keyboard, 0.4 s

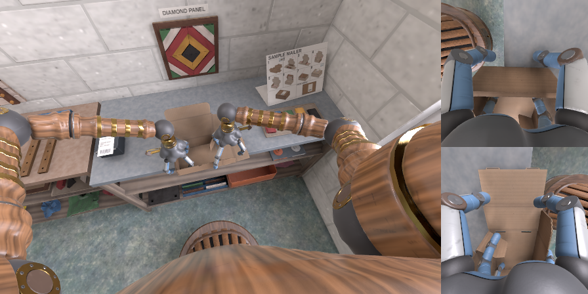R 43 824 480, 6 100 2, -51 5 -86, 191, tips 0 -78 179, 66 0 179, 0 133 164, -64 -1 179. L -222 852 414, 1 100 0, -88 1 48, 111, tips 0 64 179, 64 0 179, -4 -67 179, -66 0 179. Base. Camera 1693, 0 86 51, 100 0 0

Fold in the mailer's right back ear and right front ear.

R> d11 w3 x5 thumb 0 4 0 L> middle 2 1 0 ring 1 0 0
